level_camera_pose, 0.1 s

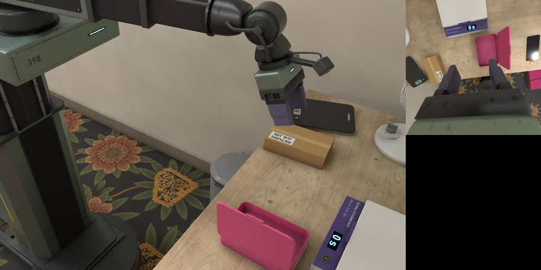R 179 450 639, 34 91 -23, -56 0 -83, 59. Base. Camera 1656, 0 63 78, 100 -1 0
R545613410534591477444500417059 B500500500

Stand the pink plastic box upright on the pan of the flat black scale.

R545619410535591477444500417059
